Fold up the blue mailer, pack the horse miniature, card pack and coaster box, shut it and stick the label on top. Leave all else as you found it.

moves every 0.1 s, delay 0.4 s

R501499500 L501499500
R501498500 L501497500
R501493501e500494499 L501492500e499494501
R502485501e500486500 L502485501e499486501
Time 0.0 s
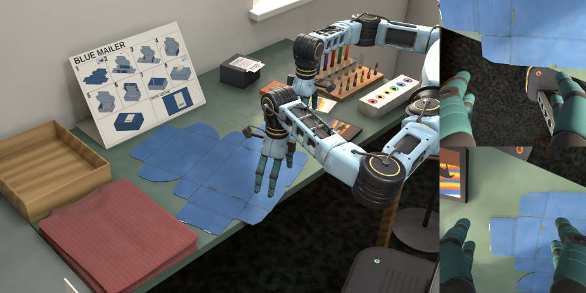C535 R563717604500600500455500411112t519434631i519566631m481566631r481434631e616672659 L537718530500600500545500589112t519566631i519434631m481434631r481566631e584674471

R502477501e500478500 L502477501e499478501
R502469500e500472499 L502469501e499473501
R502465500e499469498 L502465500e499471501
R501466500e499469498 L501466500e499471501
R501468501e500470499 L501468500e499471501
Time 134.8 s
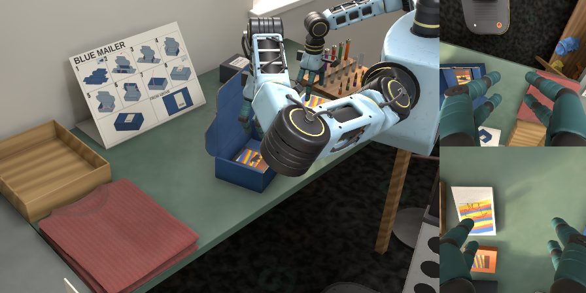C535 R577720652499600499450499413104t519440631i519560631m481560631r481440631e648640653 L524666510500600500449500414033t519524631i519476631m481476631r481524631e533625435

hold
hold
hold
hold
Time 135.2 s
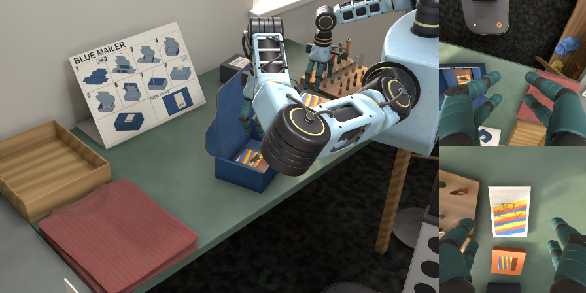C535 R586722668500600499450499413105t519440631i519560631m481560631r481440631e656641652 L524666510500600500449500414033t519524631i519476631m481476631r481524631e533625435

hold
hold
R500499498
hold
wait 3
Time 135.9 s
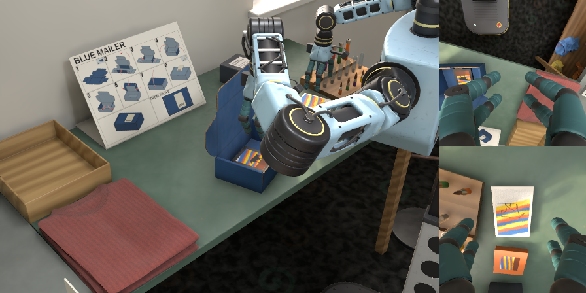C535 R586722669500600500450500414105t519440631i519560631m481560631r481440631e656641652 L524666510500600500449500414033t519524631i519476631m481476631r481524631e533625435

R501513499e494499502
R500526499
R501538499
R500541499
R501539500
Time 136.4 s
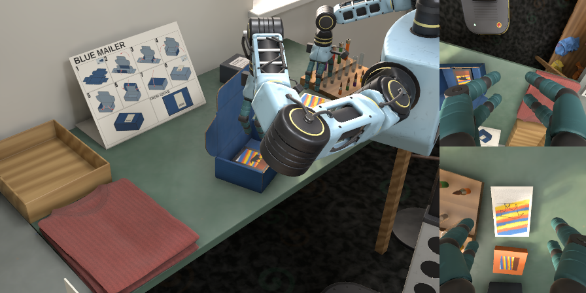C535 R586722669500600500450500414105t519440631i519560631m481560631r481440631e656641652 L524666510500600500449500414033t519524631i519476631m481476631r481524631e533625435

R501534499
R501531499
R501528499
R501520499
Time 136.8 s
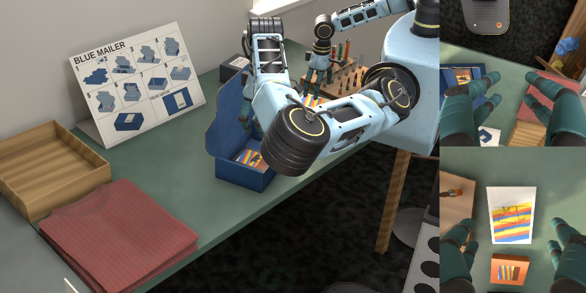C535 R586731669500600499450500414104t519440631i519560631m481560631r481440631e652642652 L524666510500600500449500414033t519524631i519476631m481476631r481524631e533625435

hold
R501504499
Rt500506500i500495500m500494500r500506500
Rt500512500i500489500m500488500r500512500
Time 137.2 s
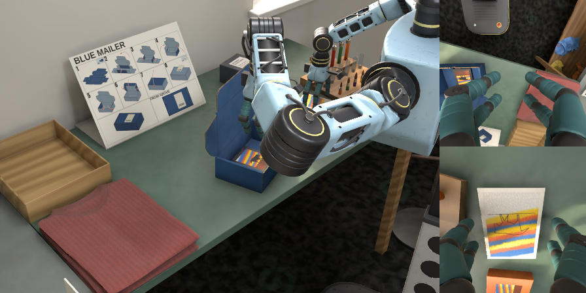C535 R586743669500600499450500414104t519440631i519560631m481560631r481440631e647646653 L524666510500600500449500414033t519524631i519476631m481476631r481524631e533625435

Rt500511500i500489500m500488500r500512500
Rt500511500i500490500m500489500r500511500
Rt500502500i500498500m500497500r500503500
Rt500508500i500487501m500486501r500513501
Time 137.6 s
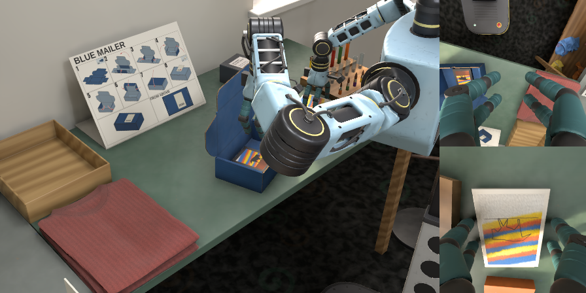C535 R586745669500600500450500414102t519441631i519559631m481559631r481441631e647646653 L524666510500600500449500414033t519524631i519476631m481476631r481524631e533625435

Rt500514501i500475501m500475501r500523501
Rt500517501i500472500m500471500r500527500
Rt500517500
Rm500473499r500527499
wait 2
R501474499 Lt500495500i500505500m500505500r500495500
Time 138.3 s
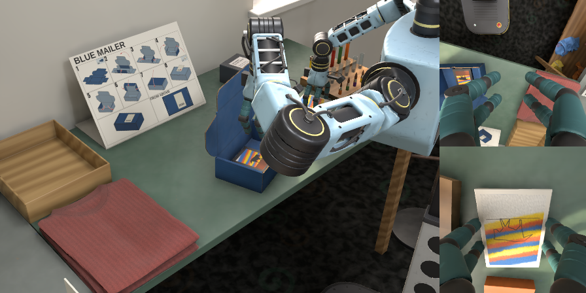C535 R586745669500600500450500414083t519451631i519550632m481550631r481451631e647646653 L524666510500600500449500414033t519524631i519476631m481476631r481524631e533625435

R500449499
R499429497 Lt500495500i500505500m500505500r500495500
R496426491 Lt500495500i500505500m500505500r500495500
R488440475 Lt500495500i500505500m500505500r500495500
R478458458e495491502 Lt500495500i500505500m500505500r500495500
R469475442e480495504 Lt500495500i500505500m500505500r500495500
R463485432e467495506 Lt500495500i500505500m500505500r500495500
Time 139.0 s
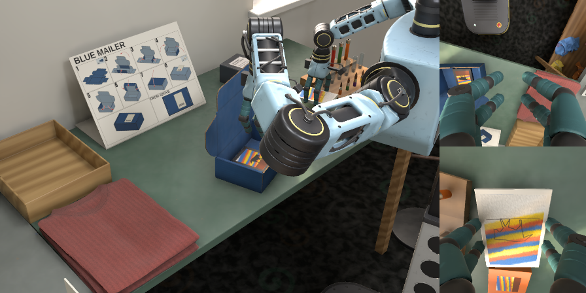C535 R586734669500600500450500414083t519451631i519550632m481550631r481451631e652643652 L524666510500600500449500414024t519520631i519480631m481480631r481520631e533625435

R461491427 Lt500495500i500505500m500505500r500495500
R461493424 Lt500495500i500505500m500505500r500495500
R461494424 Lt500495500i500505500m500505500r500495500
R461494423 Lt500495500i500505500m500505500r500495500
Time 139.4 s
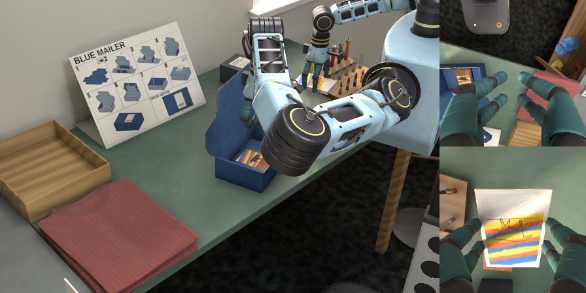C535 R581719659500600500450500414083t519451631i519550632m481550631r481451631e653640652 L524666510500600500449500414012t519514631i519486631m481486631r481514631e533625435

R460495423 Lt500498500i500503500m500503500r500497500
R459495424499499501500e433500487 Lt500493496i500511495m500510495r500489495
R455498427 Lt500490495i500515493m500514493r500485493
R452501430 Lt500496499i500506498m500505498r500494498
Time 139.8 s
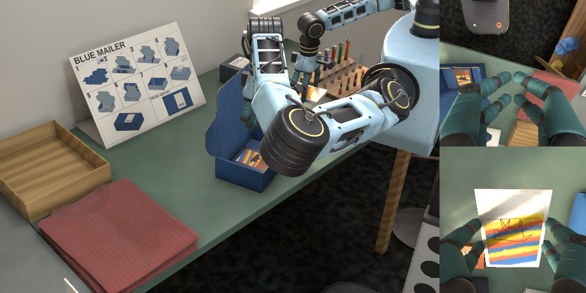C535 R568716637500600500450501414083t519451631i519550632m481550631r481451631e639639654 L524666510500600500449500414000t519507631i519491631m481491631r481509631e533625435

R448504432 Lt500497499r500495498
R447506433 Li500505498r500496498
R445507433500499501500e432511450
R448507437e441511448 Lm500504498
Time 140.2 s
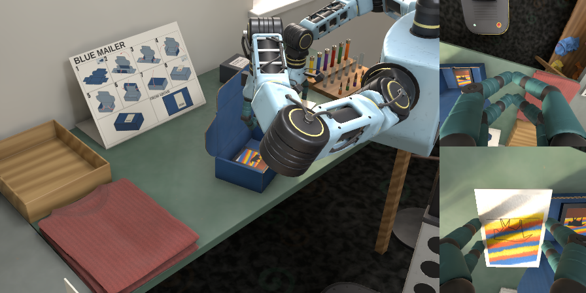C535 R556715614501600500450501413083t519451631i519550632m481550631r481451631e620640651 L524666510500600500449500414000t519505630i519493631m481494631r481506631e533625435

R462505453e457507458 Lt500497499
R478502472 Li500505498
hold
Lt500497498i500504497
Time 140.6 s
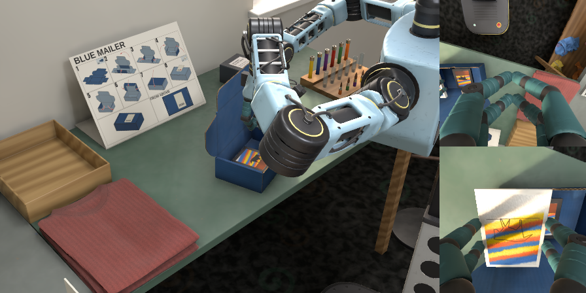C535 R540717594501600500450501413083t519451631i519550632m481550631r481451631e598643639 L524666510500600500449500414000t519505631i519493632m481494631r481506631e533625435

Lt500498498r500496498
hold
Li500504498
hold
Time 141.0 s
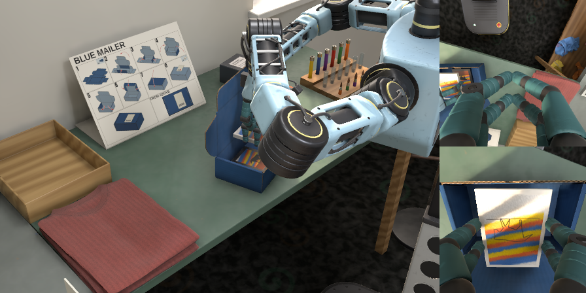C535 R530718582501600501451501413083t519451631i519550632m481550631r481451631e587644629 L524666509500600500449500414000t519505631i519493631m481493631r481506631e533625435

hold
R502500501 Lr500496498
hold
hold
